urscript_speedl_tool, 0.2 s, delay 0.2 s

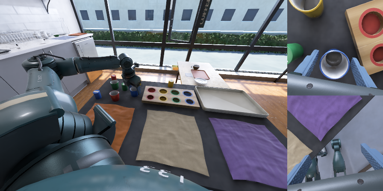R 355 212 33, 0 100 0, 73 0 -68, 110. L -57 372 510, 16 97 19, 75 1 -67, 71. Base. Head 43 39. Camera 1191, 0 63 77, 100 0 0

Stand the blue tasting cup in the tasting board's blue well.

speedl(in_tool([0.000, 0.000, 0.000, 0.00, 0.00, 0.00]), a=5) # right
rq_move(0) # right
speedl(in_tool([0.000, 0.000, 0.000, 0.00, 0.00, 0.00]), a=5) # left
rq_move(104) # left
set_base([0.000, 0.000, 0.00])
set_head([0.00, 0.00])
